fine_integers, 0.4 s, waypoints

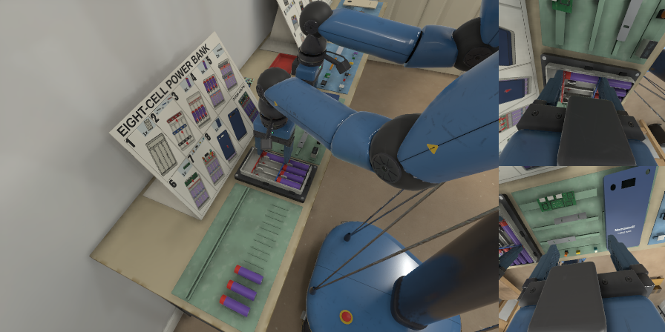R 421 -217 104, 0 0 -100, 0 -100 0, 94. L 449 -35 43, 0 0 -100, -100 1 0, 69. Base. Camera 270 422 626, 30 -53 -79, -91 -42 -7
42061,-21668,10371,31415,-2,-3,9400,44939,-3540,4313,22127,-22295,-4,6889,0,0,0

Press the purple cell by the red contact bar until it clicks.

42069,-21666,10367,31415,-1,-2,9400,46140,-3528,4533,22129,-22292,-12,6889,9,5,0
